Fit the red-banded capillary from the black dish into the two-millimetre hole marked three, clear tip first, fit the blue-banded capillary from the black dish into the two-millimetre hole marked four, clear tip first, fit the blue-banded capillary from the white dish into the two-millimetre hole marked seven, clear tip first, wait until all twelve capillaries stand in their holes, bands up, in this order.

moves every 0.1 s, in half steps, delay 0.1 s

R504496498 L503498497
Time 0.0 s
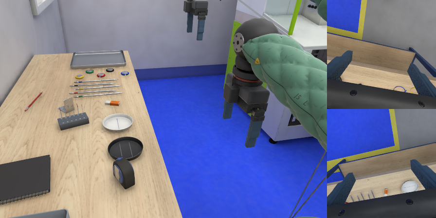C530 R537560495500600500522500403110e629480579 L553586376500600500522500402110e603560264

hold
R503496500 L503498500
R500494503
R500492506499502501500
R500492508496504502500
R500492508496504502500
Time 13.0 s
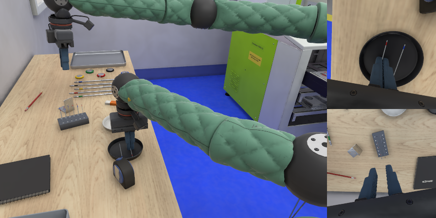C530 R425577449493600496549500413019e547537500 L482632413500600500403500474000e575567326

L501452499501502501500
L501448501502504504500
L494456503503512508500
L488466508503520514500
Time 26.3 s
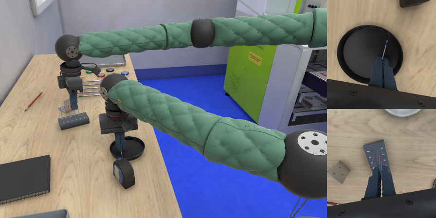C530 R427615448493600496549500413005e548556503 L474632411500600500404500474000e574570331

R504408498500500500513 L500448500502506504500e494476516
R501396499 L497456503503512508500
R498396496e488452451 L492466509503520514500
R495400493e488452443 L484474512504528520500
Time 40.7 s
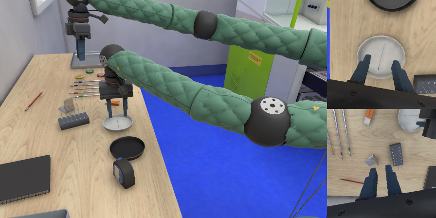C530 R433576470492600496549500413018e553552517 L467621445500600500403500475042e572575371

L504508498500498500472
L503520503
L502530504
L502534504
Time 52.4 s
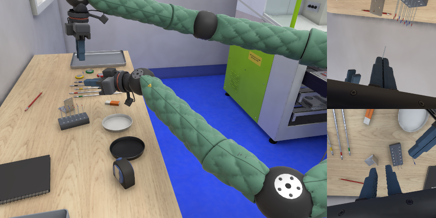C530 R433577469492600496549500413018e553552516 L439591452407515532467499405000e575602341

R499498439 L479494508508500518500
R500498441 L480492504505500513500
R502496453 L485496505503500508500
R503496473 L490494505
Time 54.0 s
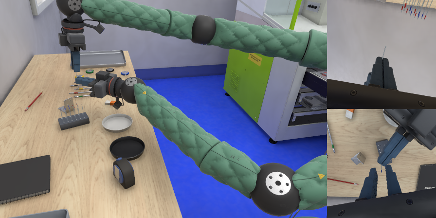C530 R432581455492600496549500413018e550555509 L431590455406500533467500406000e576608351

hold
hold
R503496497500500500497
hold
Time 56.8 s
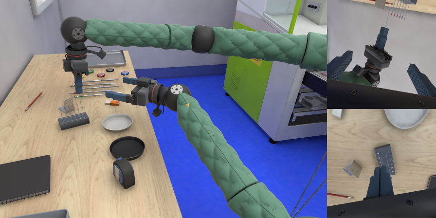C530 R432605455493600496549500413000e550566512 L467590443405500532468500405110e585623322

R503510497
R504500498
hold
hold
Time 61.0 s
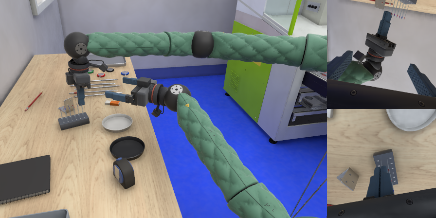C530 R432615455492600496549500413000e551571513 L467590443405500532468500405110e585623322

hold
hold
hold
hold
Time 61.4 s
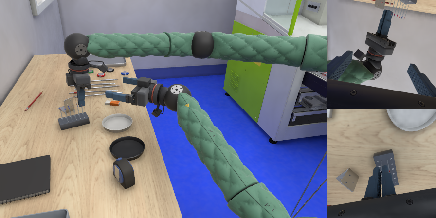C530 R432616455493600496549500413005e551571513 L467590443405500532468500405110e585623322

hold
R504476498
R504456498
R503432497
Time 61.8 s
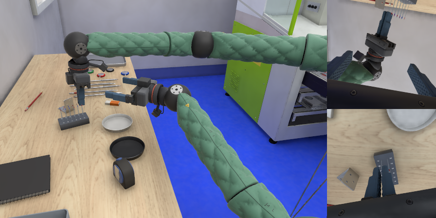C530 R432615455493600496549500413005e551570513 L467590443405500532468500405110e585623322

R504416498500500500540e490468466
R511408500500500500540e493460475
R520410502500500500540
R529426504500500500540
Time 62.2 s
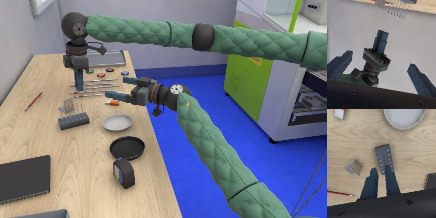C530 R433597455492600496549500413026e550563512 L467590443405500532468500405110e585622322

R530446506500500500540
R529470504500500500540
R524488503500500500534
hold
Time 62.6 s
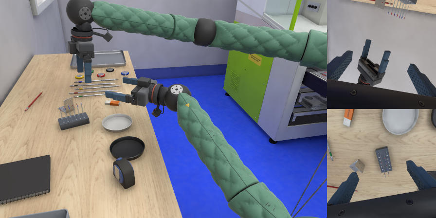C530 R438588456492600495549500413105e552559517 L467590443405500532468500405110e585622322

hold
hold
hold
hold
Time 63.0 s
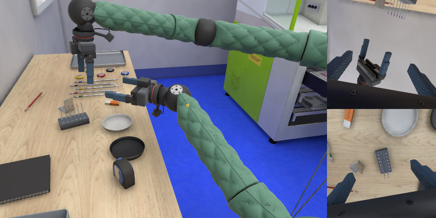C530 R439588456492600495549500413110e553560519 L467590442405500532468500405110e585622322

hold
hold
hold
R504496498
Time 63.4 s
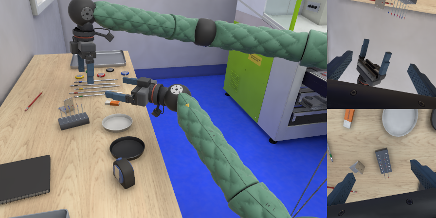C530 R439588456492600495549500413110e553560519 L467590443405500532468500405110e585622322

hold
hold
hold
hold
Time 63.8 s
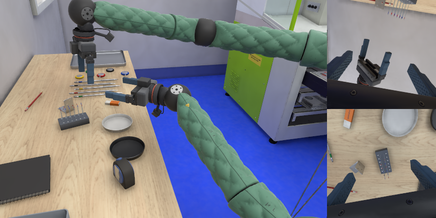C530 R439588456492600495549500413110e553560519 L467590443405500532468500405110e585622322

hold
hold
hold
hold
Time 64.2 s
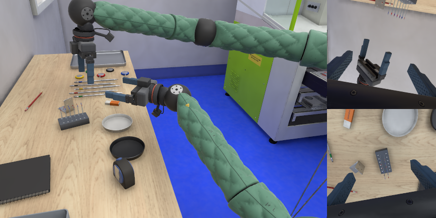C530 R439588456492600495549500413110e553560519 L467590443405500532468500405110e585622322

hold
hold
hold
hold
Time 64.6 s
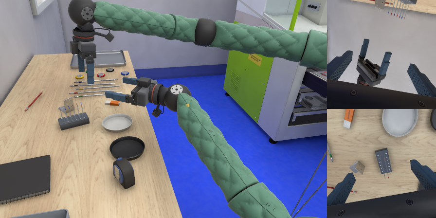C530 R439588456492600495549500413110e553560519 L467590443405500532468500405110e585622322

done
